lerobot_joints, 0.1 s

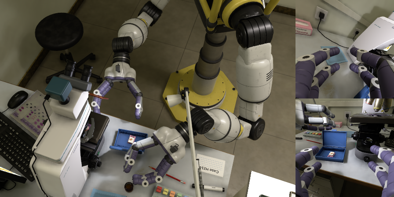R joints 42 -13 -53 84 -133 45 -107, 649 482 80, 23 93 -28, 97 -23 2, 163, tips 29 -94 235, 29 94 235, -29 94 235, -29 -94 235. L joints -7 24 37 135 19 -63 131, 621 788 133, 89 40 -24, 46 -75 47, 31, tips 29 29 234, 29 -28 234, -29 -29 234, -29 29 235. Torso joints 487. Camera 618 1141 1274, -9 -51 -86, -98 18 -1
{"right_j1.pos": 41.9, "right_j2.pos": -12.7, "right_j3.pos": -53.3, "right_j4.pos": 83.9, "right_j5.pos": -133.4, "right_j6.pos": 44.5, "right_j7.pos": -107.3, "right_grip.pos": 81, "right_thumb_x.pos": 29.5, "right_thumb_y.pos": -94.2, "right_thumb_z.pos": 234.8, "right_index_x.pos": 29.5, "right_index_y.pos": 94.2, "right_index_z.pos": 234.5, "right_middle_x.pos": -29.5, "right_middle_y.pos": 94.2, "right_middle_z.pos": 234.5, "right_ring_x.pos": -29.5, "right_ring_y.pos": -94.4, "right_ring_z.pos": 235.1, "left_j1.pos": -7.5, "left_j2.pos": 24.0, "left_j3.pos": 36.9, "left_j4.pos": 135.2, "left_j5.pos": 19.3, "left_j6.pos": -62.9, "left_j7.pos": 130.7, "left_grip.pos": 16, "left_thumb_x.pos": 29.5, "left_thumb_y.pos": 28.6, "left_thumb_z.pos": 234.2, "left_index_x.pos": 29.5, "left_index_y.pos": -28.4, "left_index_z.pos": 234.3, "left_middle_x.pos": -29.5, "left_middle_y.pos": -28.9, "left_middle_z.pos": 234.1, "left_ring_x.pos": -29.5, "left_ring_y.pos": 29.0, "left_ring_z.pos": 234.8, "t1.pos": 486.8}

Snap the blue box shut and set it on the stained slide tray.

{"right_j1.pos": 38.7, "right_j2.pos": -14.0, "right_j3.pos": -55.4, "right_j4.pos": 84.7, "right_j5.pos": -139.4, "right_j6.pos": 40.5, "right_j7.pos": -103.8, "right_grip.pos": 81, "right_thumb_x.pos": 29.5, "right_thumb_y.pos": -93.9, "right_thumb_z.pos": 234.7, "right_index_x.pos": 29.5, "right_index_y.pos": 94.5, "right_index_z.pos": 234.5, "right_middle_x.pos": -29.5, "right_middle_y.pos": 94.5, "right_middle_z.pos": 234.5, "right_ring_x.pos": -29.5, "right_ring_y.pos": -94.7, "right_ring_z.pos": 235.0, "left_j1.pos": -9.1, "left_j2.pos": 25.1, "left_j3.pos": 40.3, "left_j4.pos": 135.1, "left_j5.pos": 31.1, "left_j6.pos": -62.9, "left_j7.pos": 131.4, "left_grip.pos": 15, "left_thumb_x.pos": 29.5, "left_thumb_y.pos": 28.2, "left_thumb_z.pos": 234.1, "left_index_x.pos": 29.5, "left_index_y.pos": -28.4, "left_index_z.pos": 234.2, "left_middle_x.pos": -29.5, "left_middle_y.pos": -28.7, "left_middle_z.pos": 234.6, "left_ring_x.pos": -29.5, "left_ring_y.pos": 29.0, "left_ring_z.pos": 234.4, "t1.pos": 485.4}
